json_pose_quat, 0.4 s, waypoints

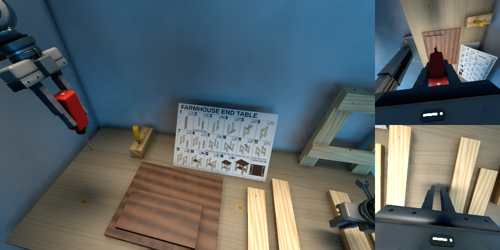R 520 -479 90, 19 0 -98, -3 -100 0, 19. L 470 393 509, 0 -31 -95, 100 0 0, 42. Base. Head 11 40. Camera 138 17 818, 75 15 -65, 19 -98 0
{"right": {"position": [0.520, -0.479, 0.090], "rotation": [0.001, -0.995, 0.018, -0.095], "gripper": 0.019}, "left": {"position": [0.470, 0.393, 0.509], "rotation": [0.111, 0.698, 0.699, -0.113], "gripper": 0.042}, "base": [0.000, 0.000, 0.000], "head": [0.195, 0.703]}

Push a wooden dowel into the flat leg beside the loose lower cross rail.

{"right": {"position": [0.539, -0.610, 0.093], "rotation": [-0.003, -0.985, 0.010, -0.171]}, "left": {"position": [0.469, 0.393, 0.511], "rotation": [0.112, 0.698, 0.699, -0.113], "gripper": 0.032}, "head": [0.196, 0.706]}
